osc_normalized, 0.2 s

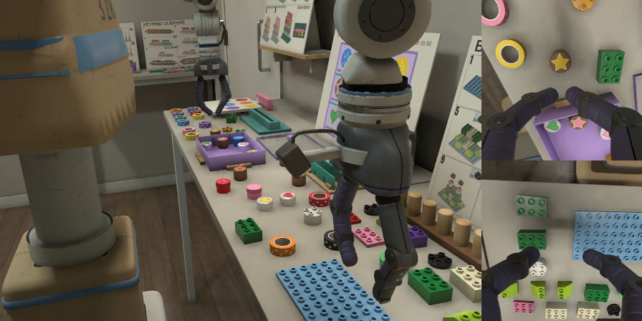R 312 -329 118, 0 0 -100, 0 100 0, 43, tips 0 -30 146, 0 29 146. L 345 547 89, 0 -1 -100, 97 -25 1, 7, tips 0 12 146, 0 -11 146. Base. Camera 111 -656 363, 23 92 -33, 96 -26 -5

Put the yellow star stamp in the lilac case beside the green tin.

[0.001, 0.002, 0.001, 0.000, 0.000, 0.000, 0.31, 0.000, 0.000, 0.000, 0.000, 0.000, 0.000, 0.007, 0.070, -0.001, -0.005, 0.009, 0.044, 0.89, 0.000, 0.000, 0.000, 0.000, 0.000, 0.000, 0.000, 0.000, 0.000]
